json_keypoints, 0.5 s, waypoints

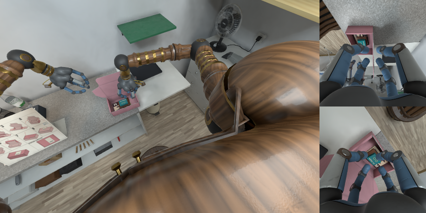R 607 -74 180, 4 9 -99, -8 99 9, 53, tips 0 -33 179, 26 0 178, 0 39 179, -24 0 177. L 760 177 263, -4 -43 -90, 77 56 -30, 36, tips 0 28 179, 28 0 179, 0 -28 179, -27 0 179. Base. Camera 95 -32 849, 40 -24 -88, -51 -86 0
{"right": {"points": [602.6, -84.8, 299.9, 610.2, -109.9, 177.3, 604.6, -37.7, 183.7], "thumb": [0.0, -33.3, 179.1], "index": [25.9, 0.1, 178.1], "middle": [0.0, 39.0, 178.7], "ring": [-24.0, 0.3, 177.3]}, "left": {"points": [764.8, 228.1, 371.7, 781.1, 192.6, 254.9, 738.2, 161.1, 271.8], "thumb": [0.0, 27.8, 178.8], "index": [27.6, -0.1, 178.7], "middle": [-0.4, -27.6, 178.7], "ring": [-27.3, 0.0, 178.8]}, "base": [0.0, 0.0, 0.000]}

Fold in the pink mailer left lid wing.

{"right": {"points": [608.7, -165.0, 336.9, 626.2, -163.5, 214.8, 607.1, -110.8, 226.1], "thumb": [0.0, -28.7, 179.0], "index": [27.5, 0.0, 178.6], "middle": [0.0, 27.9, 178.5], "ring": [-27.3, 0.2, 178.8]}, "left": {"points": [764.5, 223.6, 359.7, 780.5, 187.9, 243.0, 738.1, 156.8, 259.7], "thumb": [0.0, 27.4, 179.1], "index": [27.9, -0.1, 179.3], "middle": [-0.3, -28.0, 178.9], "ring": [-27.7, 0.0, 178.9]}, "base": [-0.4, -0.1, 0.000]}
